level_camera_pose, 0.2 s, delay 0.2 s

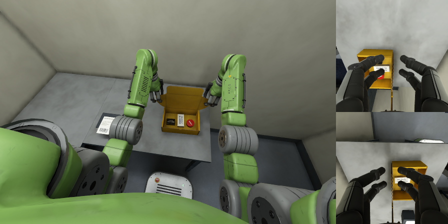R 236 571 433, -14 99 1, -10 0 -100, 26, tips 19 -22 146, 18 20 146, -18 21 145, -18 -21 146. L -58 572 463, 14 99 -2, 10 0 99, 35, tips 18 25 146, 18 -25 146, -18 -25 146, -18 25 146. Base. Head 10 58. Camera 750, 0 85 53, 100 0 0
R559643358486599501490500400026t500500500i500500500m500500500r500500500 L486643366514599498510500599035t500500500i500500500m500500500r500500500 B500500500 E500500

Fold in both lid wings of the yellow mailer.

R557643359486599501490500400032t500498501i500504501m500503501r500497501 L487643366514599498510500599032t500499501i500501500m500501500r500499500 E499500
